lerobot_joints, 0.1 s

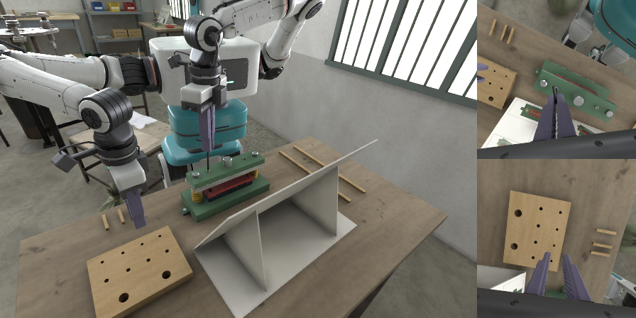R joints 127 61 -125 113 -75 82 126, 409 -309 108, 0 -1 -100, -99 -17 0, 25. L joints 136 -8 -108 87 139 -75 121, 332 -108 205, 0 0 -100, -66 75 0, 4. Torso joints 310. Base. Camera 836 -284 539, -72 38 -58, 44 90 4
{"right_j1.pos": 126.8, "right_j2.pos": 61.4, "right_j3.pos": -125.0, "right_j4.pos": 113.2, "right_j5.pos": -75.5, "right_j6.pos": 82.3, "right_j7.pos": 125.6, "right_grip.pos": 20, "left_j1.pos": 135.8, "left_j2.pos": -8.0, "left_j3.pos": -107.9, "left_j4.pos": 86.5, "left_j5.pos": 138.8, "left_j6.pos": -74.5, "left_j7.pos": 121.2, "left_grip.pos": 3, "t1.pos": 310.1, "forward.pos": 0.0, "left.pos": 0.0, "turn_left.pos": 0.0}

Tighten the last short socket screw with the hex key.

{"right_j1.pos": 126.8, "right_j2.pos": 61.5, "right_j3.pos": -125.0, "right_j4.pos": 113.2, "right_j5.pos": -75.5, "right_j6.pos": 82.3, "right_j7.pos": 125.6, "right_grip.pos": 20, "left_j1.pos": 130.1, "left_j2.pos": -6.7, "left_j3.pos": -102.7, "left_j4.pos": 86.5, "left_j5.pos": 131.8, "left_j6.pos": -78.4, "left_j7.pos": 98.4, "left_grip.pos": 0, "t1.pos": 310.0, "forward.pos": 0.0, "left.pos": 0.0, "turn_left.pos": 0.0}
